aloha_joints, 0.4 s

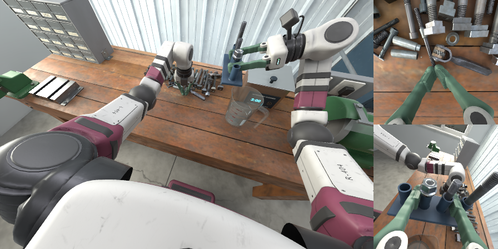R joints 59 18 68 -90 97 -56, 500 -7 279, -9 93 -36, 99 10 0, 53. L joints 57 17 50 -162 106 21, 574 177 23, 1 0 -100, 26 -96 0, 0. Torso joints 732. Camera 116 20 505, 49 15 -86, 30 -95 0
[0.999, 0.295, 0.876, -2.834, 1.845, 0.362, 0.00, 1.023, 0.307, 1.184, -1.564, 1.689, -0.969, 0.53, 0.732]

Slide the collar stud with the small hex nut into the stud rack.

[1.000, 0.297, 0.874, -2.830, 1.853, 0.361, 0.20, 1.025, 0.309, 1.191, -1.561, 1.689, -0.963, 0.44, 0.733]
